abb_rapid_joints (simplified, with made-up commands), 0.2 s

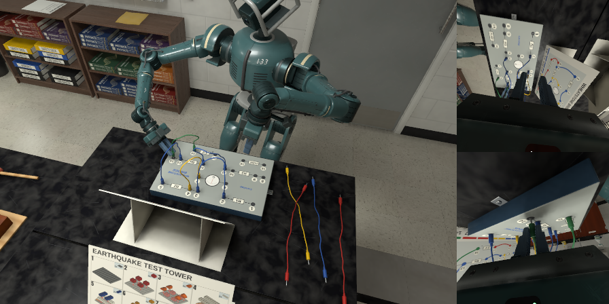R joints 67 53 -89 88 -51 51 99, 476 -153 873, 0 76 -65, -100 -1 -1, 12. L joints 113 46 -88 82 -71 103 -34, 500 247 1175, 5 -14 -99, 97 26 1, 26. Torso joints 407. Base. Camera 1106 581 1883, -56 -38 -73, -58 81 2
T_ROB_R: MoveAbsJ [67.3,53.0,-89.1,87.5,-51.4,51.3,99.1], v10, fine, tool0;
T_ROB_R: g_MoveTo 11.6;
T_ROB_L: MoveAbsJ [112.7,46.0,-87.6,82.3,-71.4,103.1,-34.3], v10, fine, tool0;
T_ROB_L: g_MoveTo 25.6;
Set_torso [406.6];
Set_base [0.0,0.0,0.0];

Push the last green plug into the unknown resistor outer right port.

T_ROB_R: MoveAbsJ [66.7,52.5,-89.2,86.9,-51.4,50.9,98.5], v30, fine, tool0;
T_ROB_R: g_MoveTo 0.0;
T_ROB_L: MoveAbsJ [112.6,45.9,-87.6,82.1,-71.4,103.1,-34.4], v10, fine, tool0;
Set_base [0.1,0.1,0.0];
